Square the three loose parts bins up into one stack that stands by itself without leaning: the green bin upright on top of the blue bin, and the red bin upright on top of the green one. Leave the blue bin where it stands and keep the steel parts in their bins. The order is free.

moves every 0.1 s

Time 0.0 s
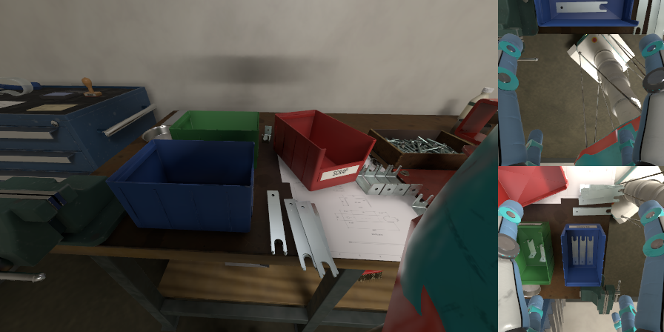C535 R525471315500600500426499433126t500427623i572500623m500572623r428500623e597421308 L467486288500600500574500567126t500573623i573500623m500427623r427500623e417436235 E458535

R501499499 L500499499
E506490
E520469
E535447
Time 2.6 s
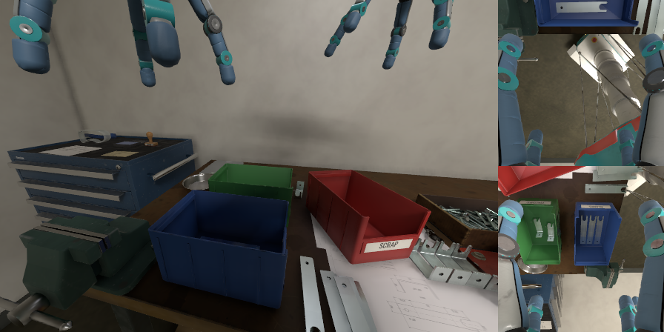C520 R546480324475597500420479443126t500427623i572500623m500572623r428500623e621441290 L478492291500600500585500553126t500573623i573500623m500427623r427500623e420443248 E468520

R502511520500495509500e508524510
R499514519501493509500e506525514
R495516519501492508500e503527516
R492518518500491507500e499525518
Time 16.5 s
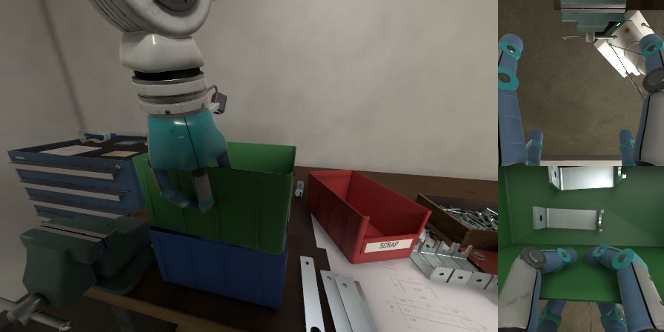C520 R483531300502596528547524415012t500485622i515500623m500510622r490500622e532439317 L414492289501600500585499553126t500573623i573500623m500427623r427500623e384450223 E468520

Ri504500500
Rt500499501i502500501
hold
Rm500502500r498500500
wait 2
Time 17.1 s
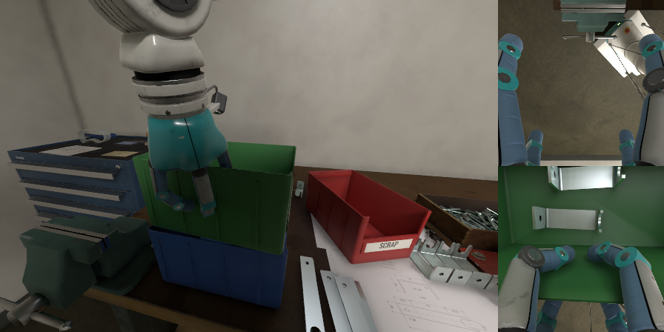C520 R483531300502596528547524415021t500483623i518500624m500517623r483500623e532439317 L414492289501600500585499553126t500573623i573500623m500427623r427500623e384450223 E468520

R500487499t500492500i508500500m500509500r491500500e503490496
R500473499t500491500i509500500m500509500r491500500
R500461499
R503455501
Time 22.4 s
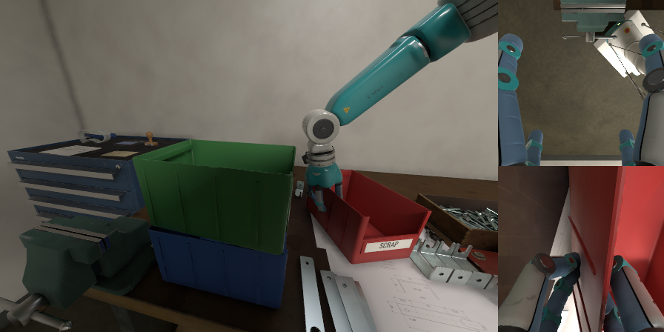C520 R549564346520598502577485438002t500492623i508500624m500508623r491500623e588462327 L414492289501600500585499553126t500573623i573500623m500427623r427500623e384450223 E468520

R500480499501500494500
R499468500501500494500
R499458500500500496500
R500452499500500498500e507477491
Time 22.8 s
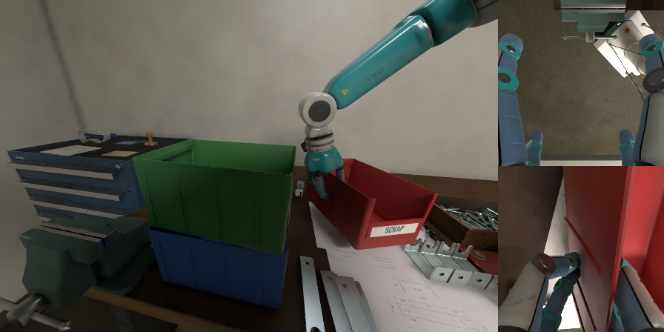C520 R549552346527596503576481438003t500492623i508500624m500509623r491500623e589456325 L414492289501600500585499553126t500573623i573500623m500427623r427500623e384449223 E468520

R501451499
R500453499
R500457499
R500466500
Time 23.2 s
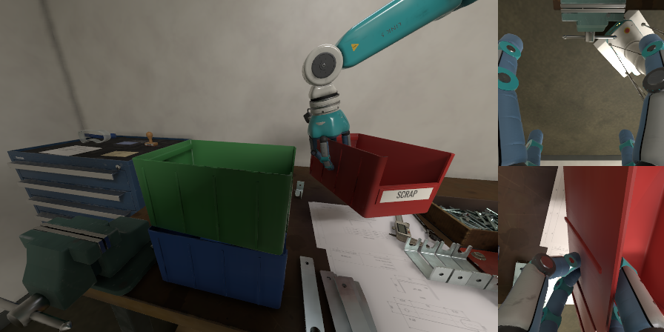C520 R549532346527596503576481438003t500492623i508500624m500509623r491500623e594448320 L414492289501600500585499553126t500573623i573500623m500427623r427500623e384450223 E468520

R500476500
R500487499
R500494499
hold
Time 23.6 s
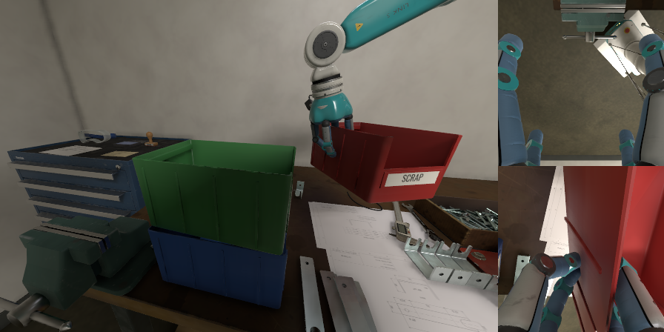C520 R549526346527596503576480438003t500492623i508500624m500509623r491500623e596446319 L414492289501600500585499553126t500573623i573500623m500427623r427500623e384450223 E468520

R500498500501500498500
hold
hold
R495488495500497500500
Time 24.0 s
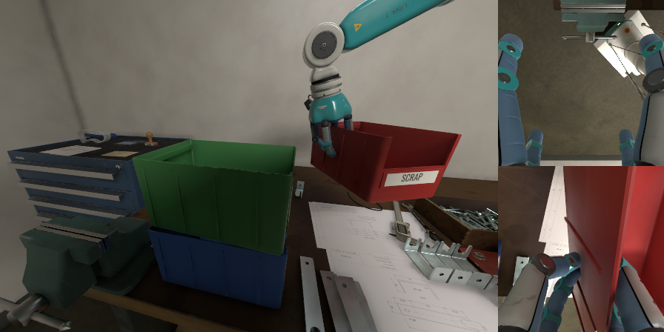C520 R549526346528596503576480438003t500492623i508500624m500509623r491500623e595446319 L414492289501600500585499553126t500573623i573500623m500427623r427500623e384450223 E468520

R488477490499494500500
R481466486499491500500
R476459483499488500500e493481495
R475457482500487501500e491481495
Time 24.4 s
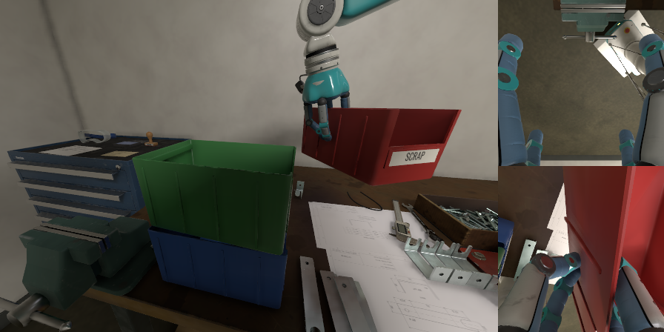C520 R541514341526596506584481449003t500492623i508500624m500509623r491500623e593441317 L414492289501600500585499553126t500573623i573500623m500427623r427500623e384450223 E468520

R474457481500487501500e489481495
R473460481499487500500
R470465479499485500500t500511494m501482488
R468478478500484500500
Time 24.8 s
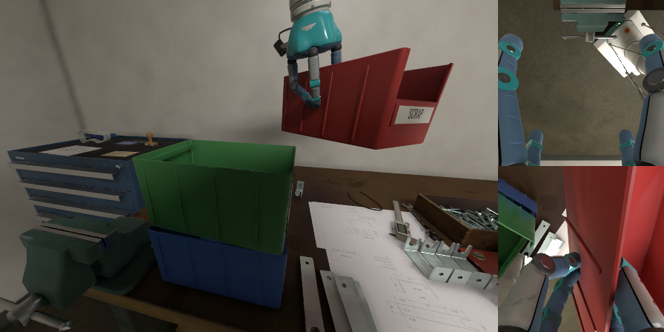C520 R531499334523597509592482465003t500492623i508500624m500509623r491500623e587434316 L414492289501600500585499553126t500573623i573500623m500427623r427500623e384450223 E468520

R468490477500483501500
R468496477500483501500
R468498477500484500500e471491502
R467498476501484500500e468490500
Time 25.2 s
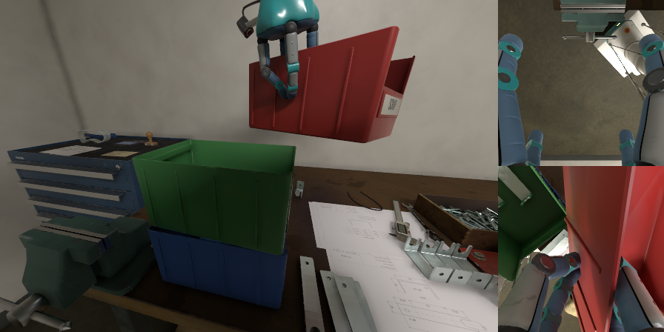C520 R516495324518597515598483490003t500492623i508500624m500509623r491500623e576430317 L414492289501600500585499553126t500573623i573500623m500427623r427500623e384449223 E468520

R467497476501483500500e469492500
R467498477501483499500e468494499
R468498477502483499500e467495498
R468498477502483499500e467495496
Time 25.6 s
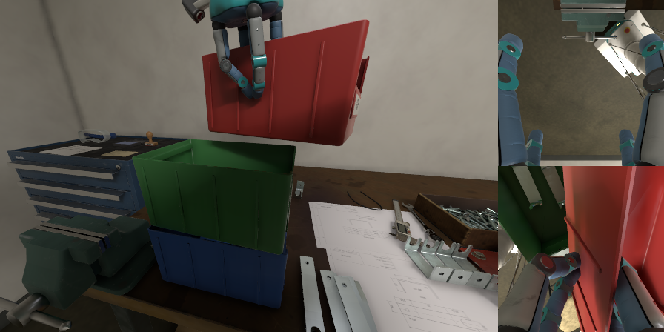C520 R500495313513597520597483518003t500492623i508500624m500509623r491500623e561427317 L414492289501600500585499553126t500573623i573500623m500427623r427500623e384449223 E468520

R468498477502483499500e467496495
R469499477502484499500e467497494
R470500478502485499500e468498493
R476504482502488499500e473500494
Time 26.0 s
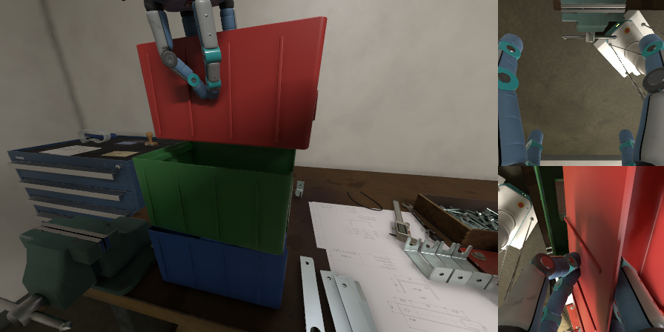C520 R487495305509596525590481539003t500492623i508500624m500509623r491500623e547426314 L414492289501600500585499553126t500573623i573500623m500427623r427500623e384449223 E468520

R483506487502491499500
R492504493
R499500498501499500500
R502497499501500501500t500510494m501481487
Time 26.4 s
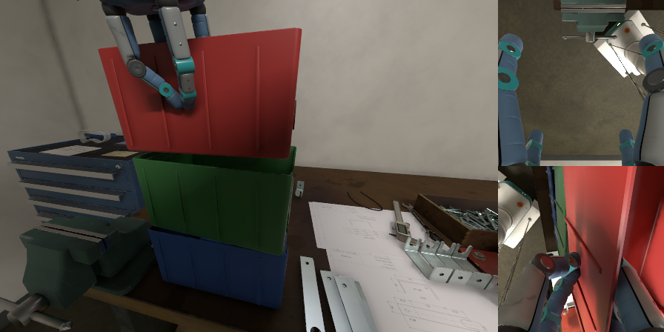C520 R481498301508596527585480548003t500492623i508500624m500509623r491500623e541427313 L414492289501600500585499553126t500573623i573500623m500427623r427500623e384450223 E468520

hold
hold
R503502498502500500500
R506506497502499501500
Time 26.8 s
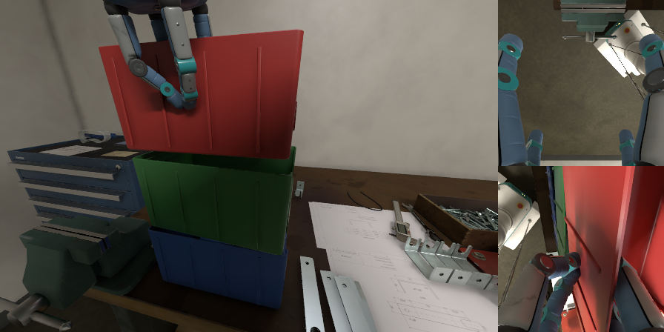C520 R481499301507596528585480548003t500492623i508500624m500509623r491500623e542427313 L414492289501600500585499553126t500573623i573500623m500427623r427500623e384450223 E468520

R505506498
R503504499
hold
hold
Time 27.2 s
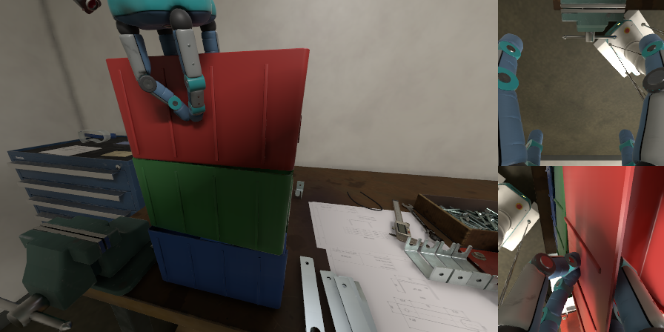C520 R483502301506596528585481549003t500492623i508500624m500509623r491500623e542428314 L414492289501600500585499553126t500573623i573500623m500427623r427500623e384450223 E468520

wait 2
R500499498t500505497i489500494m501490494r510500495
Rt500501500i499500500m500499500r501500500
R501498499t500499500i501500500m500501500r498500500
Rt500497500i503500500m500502500r497500500
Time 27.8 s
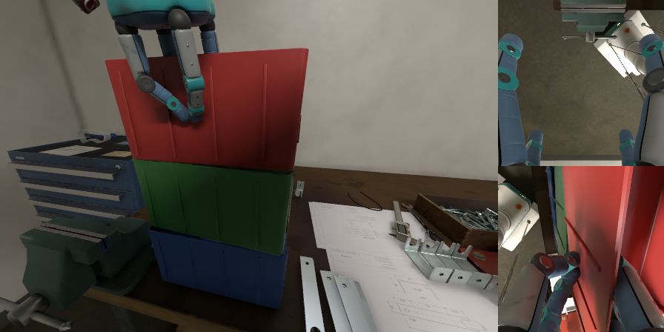C520 R482501300506596528585481549005t500491623i509500625m500510624r490500623e542428314 L414492289501600500585499553126t500573623i573500623m500427623r427500623e384450223 E468520

Rt500496499i503500499m500503499r496500499
Rt500493500i509500499m500507499r492500500
Rt500492500i508500499m500508500
Rt500496500i505500499m500505500r496500500
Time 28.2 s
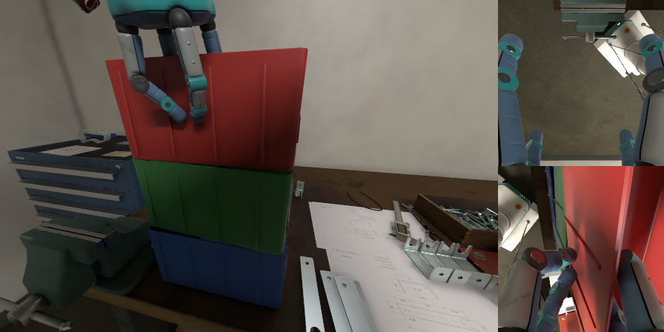C520 R483501301506596529585480549018t500484623i516500623m500516623r484500623e542428314 L414492289501600500585499553126t500573623i573500623m500427623r427500623e384450223 E468520

Rr499500501
hold
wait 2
R500487499t500491500i509500500m500508500r491500499
R500474499t500483500i517500500m500517500r483500499
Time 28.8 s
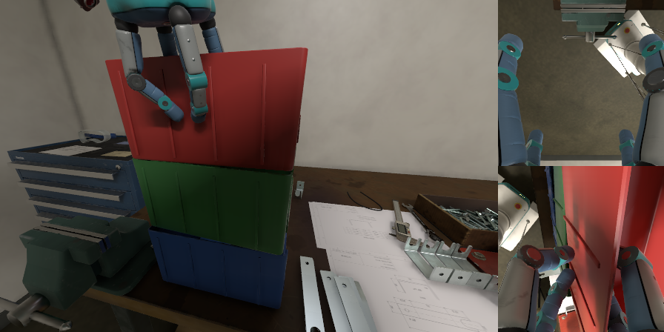C520 R482500300506596529585480549025t500481623i519500623m500519623r481500623e542427314 L414492289501600500585499553126t500573623i573500623m500427623r427500623e384450223 E468520

R501461499t500483500i517500500m500517500r482500500
R502454499r488500500
R503452495i506500500e511482487
R506453490e511481485
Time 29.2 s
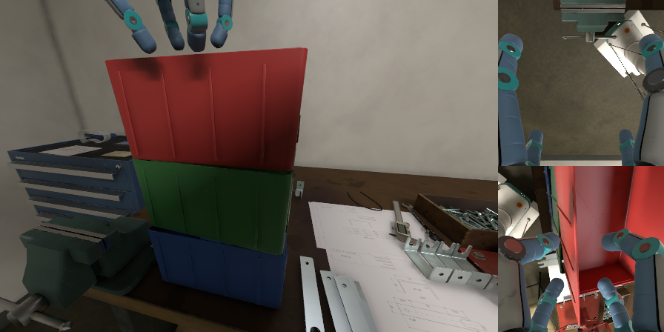C520 R483481300505596528585481549058t500464623i535500623m500535623r465500623e547420310 L414492289501600500585499553126t500573623i573500623m500427623r427500623e384450223 E468520

R511457482e511482486
R514462478e511484487
R512470480e509487488
R509479485
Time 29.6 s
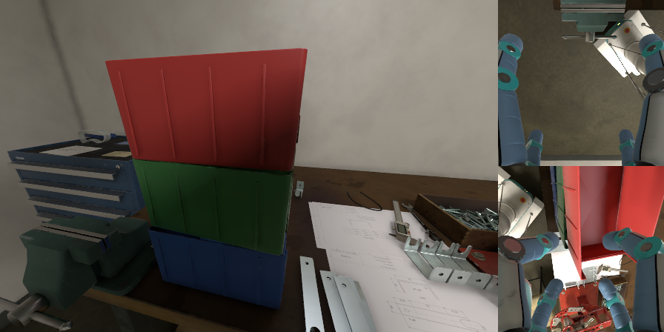C520 R488465292505596529585481549059t500464623i536500623m500536623r464500623e552414304 L414492289501600500585499553126t500573623i573500623m500427623r427500623e384450223 E468520

R505489492
hold
hold
hold
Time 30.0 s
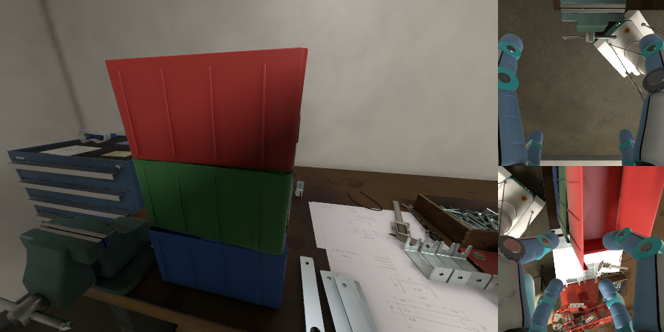C520 R489463290505596529585481549059t500464623i536500623m500536623r464500623e553412303 L414492289501600500585499553126t500573623i573500623m500427623r427500623e384450223 E468520

hold
hold
hold
hold
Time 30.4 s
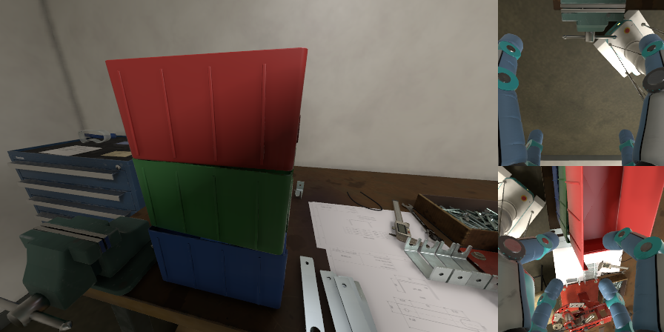C520 R489463290506596529585480549059t500464623i536500623m500536623r464500623e553412303 L414492289501600500585499553126t500573623i573500623m500427623r427500623e384450223 E468520

hold
hold
hold
hold
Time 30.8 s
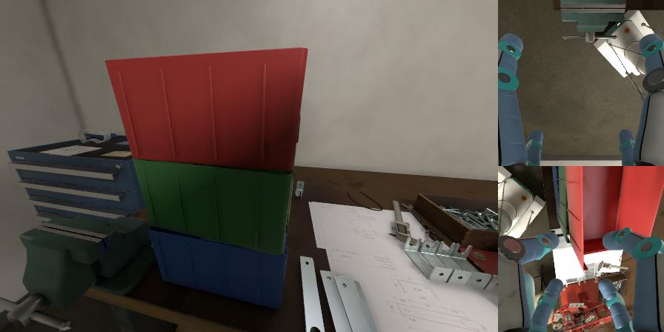C520 R489463290506596529585480549059t500464623i536500623m500536623r464500623e553412303 L414492289501600500585499553126t500573623i573500623m500427623r427500623e384450223 E468520

done
